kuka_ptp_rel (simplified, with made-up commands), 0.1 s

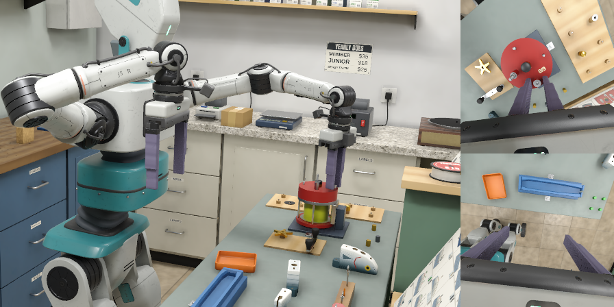R joints -23 109 54 118 120 -106 45, 320 -340 271, 0 0 -100, 0 -100 0, 128. L joints 108 28 -113 60 -70 86 6, 593 249 141, 0 0 -100, 38 92 0, 27. Torso joints 370. Base. Camera 877 -1585 654, -31 92 -23, 94 33 5

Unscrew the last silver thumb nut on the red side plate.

L: PTP_REL {A1 -0.62, A2 0.27, A3 1.24, A4 0.01, A5 -0.98, A6 0.47, A7 -12.22}
